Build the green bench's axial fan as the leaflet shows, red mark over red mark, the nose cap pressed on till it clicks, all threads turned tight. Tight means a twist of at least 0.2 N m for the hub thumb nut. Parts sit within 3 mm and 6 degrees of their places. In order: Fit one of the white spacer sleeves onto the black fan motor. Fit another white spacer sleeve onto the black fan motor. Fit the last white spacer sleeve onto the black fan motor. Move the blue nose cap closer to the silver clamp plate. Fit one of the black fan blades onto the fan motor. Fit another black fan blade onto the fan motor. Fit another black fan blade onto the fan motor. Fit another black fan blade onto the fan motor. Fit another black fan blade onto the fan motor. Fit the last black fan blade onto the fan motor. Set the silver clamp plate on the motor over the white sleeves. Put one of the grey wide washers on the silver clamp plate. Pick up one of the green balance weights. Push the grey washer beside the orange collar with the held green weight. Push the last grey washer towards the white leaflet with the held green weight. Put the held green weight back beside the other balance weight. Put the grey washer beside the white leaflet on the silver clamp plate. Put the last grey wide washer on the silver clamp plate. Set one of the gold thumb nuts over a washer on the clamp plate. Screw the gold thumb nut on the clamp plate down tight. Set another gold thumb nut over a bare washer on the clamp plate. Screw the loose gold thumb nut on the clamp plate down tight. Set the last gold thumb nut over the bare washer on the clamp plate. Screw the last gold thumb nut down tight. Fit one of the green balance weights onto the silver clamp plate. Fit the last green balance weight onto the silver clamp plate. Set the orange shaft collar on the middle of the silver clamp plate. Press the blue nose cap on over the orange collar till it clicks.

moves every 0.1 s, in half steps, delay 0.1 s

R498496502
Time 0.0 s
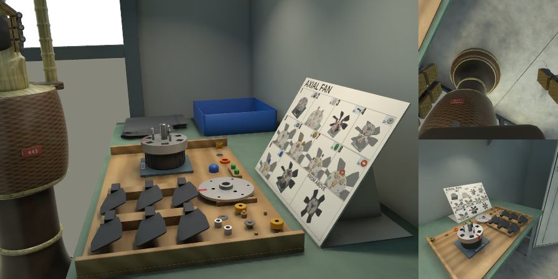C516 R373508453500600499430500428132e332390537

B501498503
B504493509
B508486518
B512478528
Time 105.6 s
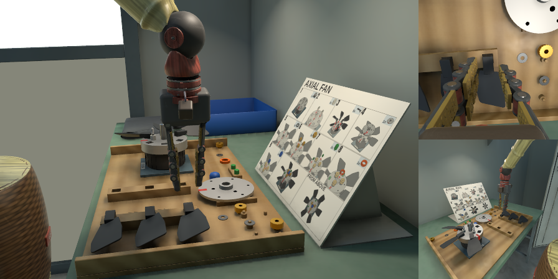C516 R486572418499600509599500514031e404440432

R498506502498498498500
hold
hold
hold
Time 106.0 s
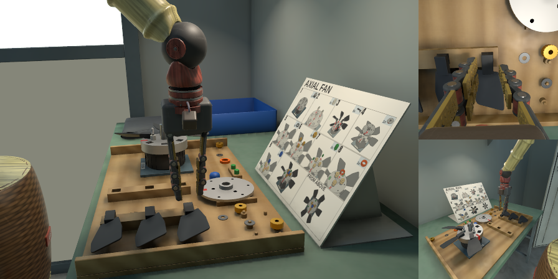C516 R486575418499600508599500517031e406442431

hold
R498496504
hold
R498496504
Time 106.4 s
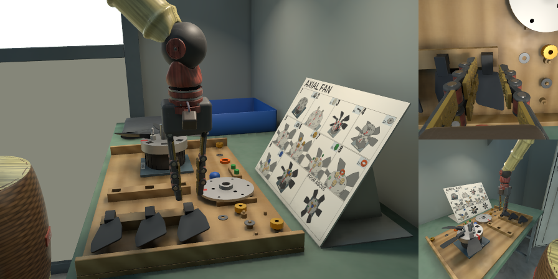C516 R486575418499600508599500517031e406442431

hold
hold
hold
R496508500500500500497
R496520500
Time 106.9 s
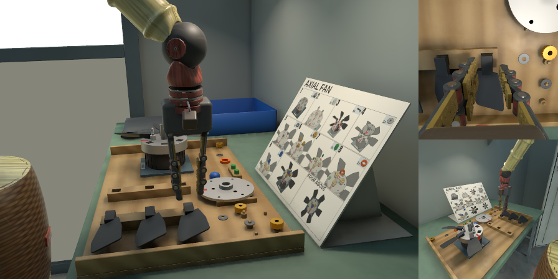C516 R486575418499600508599500517031e406442431

R496530500
R498532500
R496526500
R498516500
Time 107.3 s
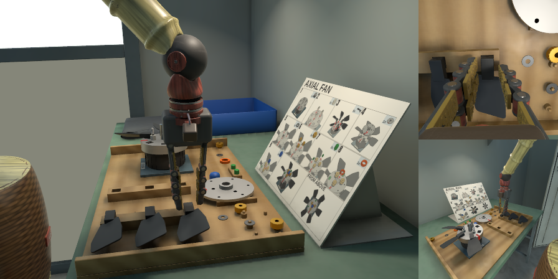C516 R486582418498600508599500517029e409444431

R498506502
hold
hold
R496496500500500500485
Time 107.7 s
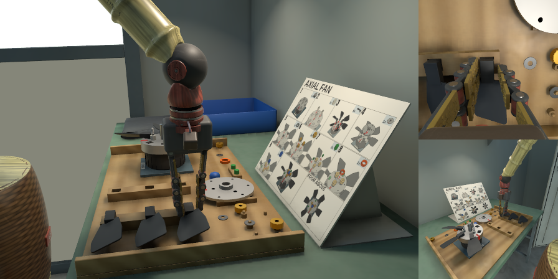C516 R486584418499600508599500517028e410445431

hold
hold
hold
hold
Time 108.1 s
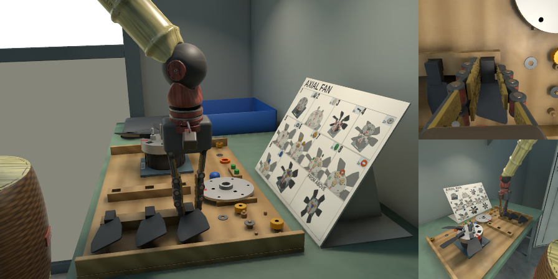C516 R486584418499600508599500517021e410445430

hold
hold
R498496502500500500492
hold
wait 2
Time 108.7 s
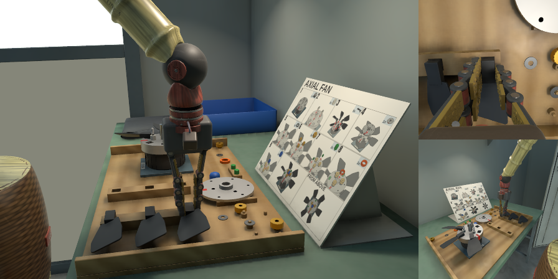C516 R486584418498600508599500517019e410445431

hold
hold
hold
R498488502
R498478502
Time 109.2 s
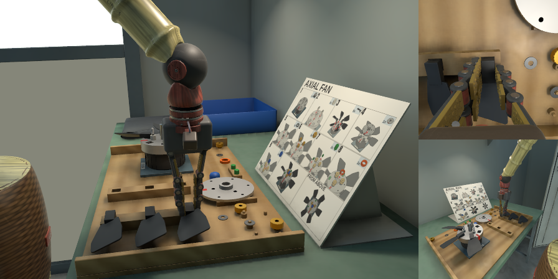C516 R486584418498600508599500517019e410445431

R498470502
R498466502
R496450506500502498500
R491438515500506500500
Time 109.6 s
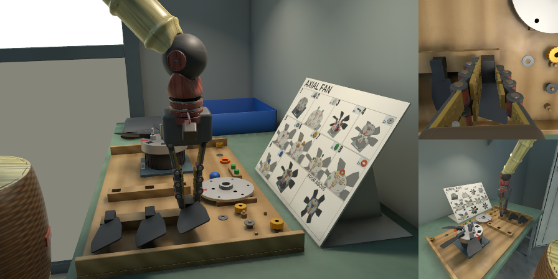C516 R486579418499600508599500517019e408443431

R477442544498514500500
R465456575498522500500
R458466591498528500500
R456468593498532500500
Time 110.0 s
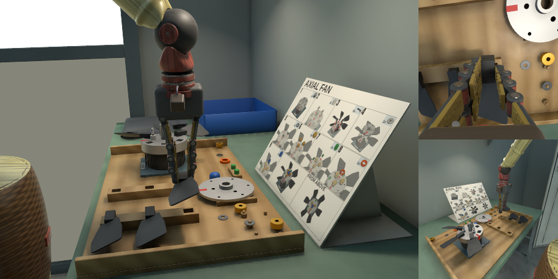C516 R481567430500600507600499504019e395435439

R456470591498534502500
R458472591500536502500
R458472591500538502500
R458470593498538502500
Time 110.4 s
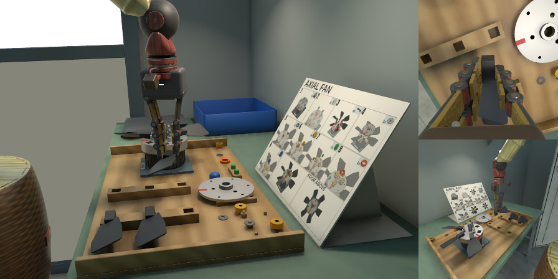C516 R472562450502600505598499478019e385430446

R458470593498538500500
R458470591500538500500
R456470591500538502500
R458470591500538504500
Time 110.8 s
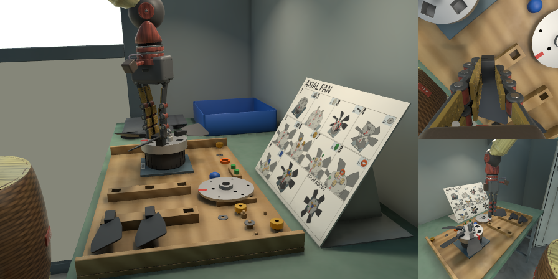C516 R464556468503600502589498454019e377428450

R458472591500536502500
R460478587500534502500
R465504571500530502500
R476532552502524502500
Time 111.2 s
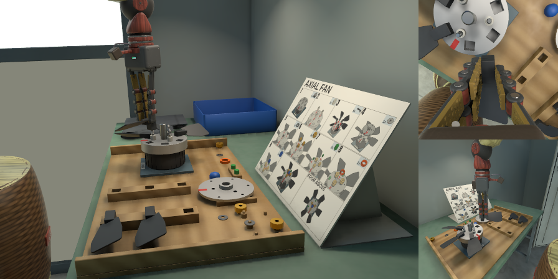C516 R454551490502600500572498430019e372426455

R488544527502516502500
R496540506502510502500
R500522496
hold
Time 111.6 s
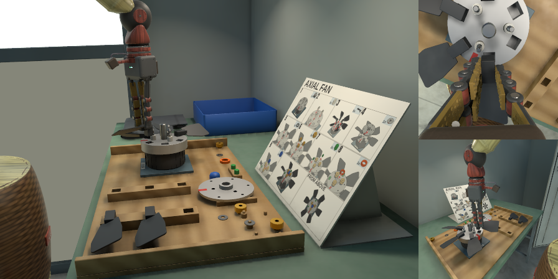C516 R452559495501600500564500423019e375428458

hold
hold
hold
hold
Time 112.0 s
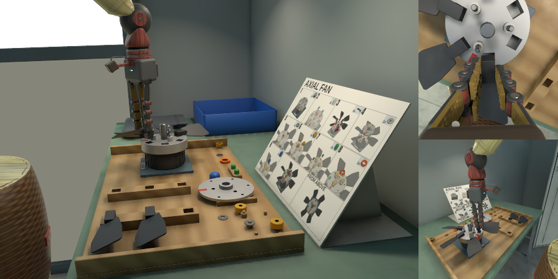C516 R452560495501600501564500423019e376428458

R500498496
hold
hold
R498496496
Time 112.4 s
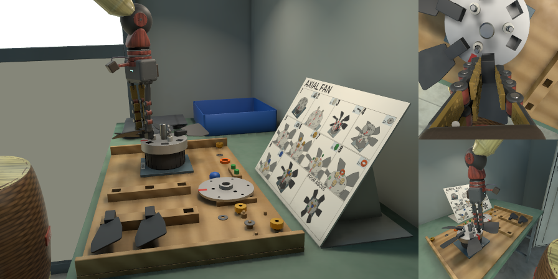C516 R452560495501600501564500423019e376428458

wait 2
R498500498
R498504498
R498508496
R498508496
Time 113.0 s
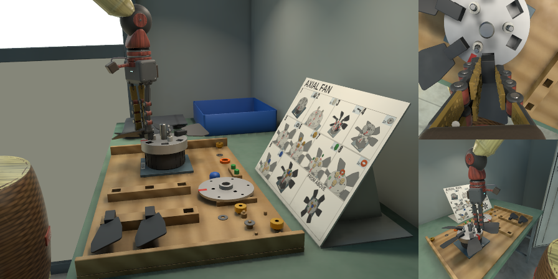C516 R452561495501600501564500423019e376428458

R498508496
R498508498
R500508498
R500508498
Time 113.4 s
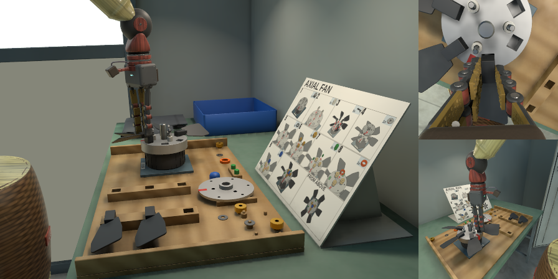C516 R452564495501600501564500423019e377429458

R498508496
R498508496
R498508498
R498508498
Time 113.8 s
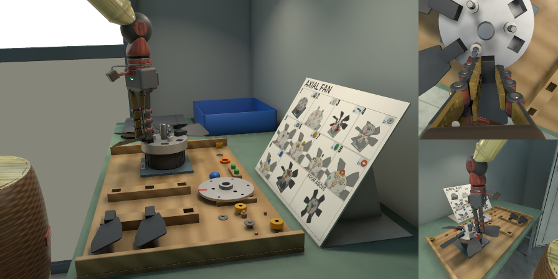C516 R452566495501600501564500423019e379430459

R498508498500500500500
hold
hold
R498500496500500500510
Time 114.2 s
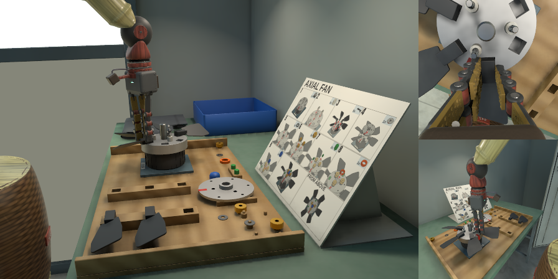C516 R452568495501600501564500423019e379430459

R498500496500500500508
hold
hold
hold
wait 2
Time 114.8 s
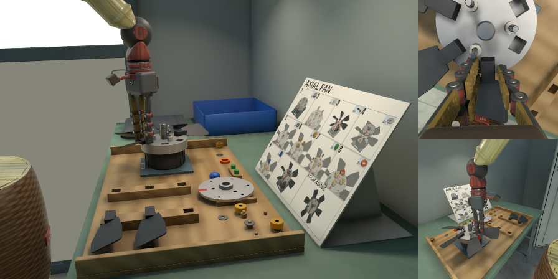C516 R452568494501600501564500423027e380430459

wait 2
R500478498
R500456496500500500504
R501436486502496500500
R504432470502490500500
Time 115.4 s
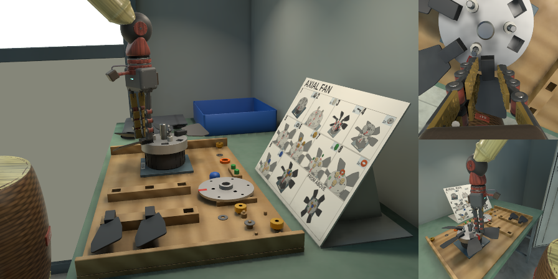C516 R452564494501600501564500423027e377429458

R510462439500482498500
R516498411500472498500
R517518397502466500500
R519518394502462500500
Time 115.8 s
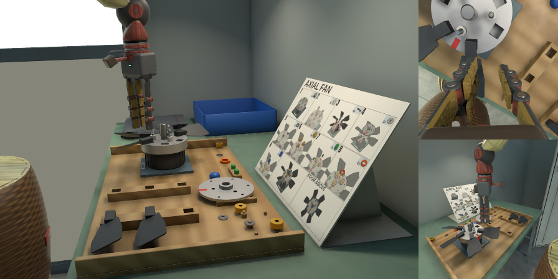C516 R455557480502600502576500435031e372427451

R517518397502460498500
R515518397500458498500
R515518397500456498500
R519518396502454498500
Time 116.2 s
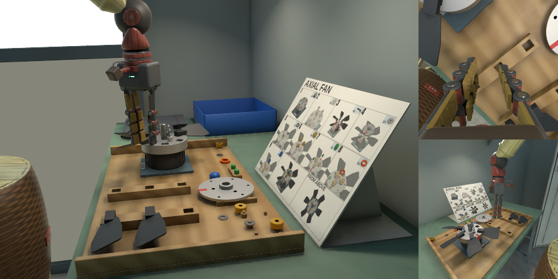C516 R459561457501600505592501460031e376428446

R519520394502456498500
R517520395500458498500
R517518397500460498500
R517518399500462498500
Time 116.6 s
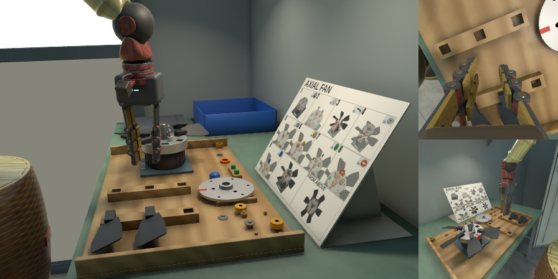C516 R462565438501600507599500488031e381430441

R515524403500466500500
R512528415500472500500
R508534447498482500500
R502534478498492498500
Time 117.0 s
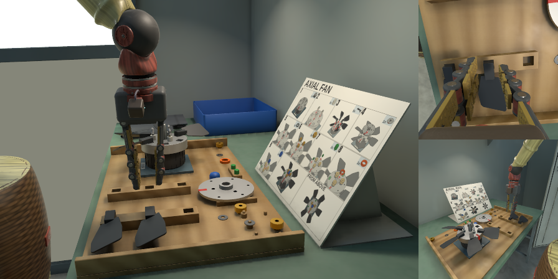C516 R466571415499600509599500515031e391435432

R498522498
hold
hold
hold
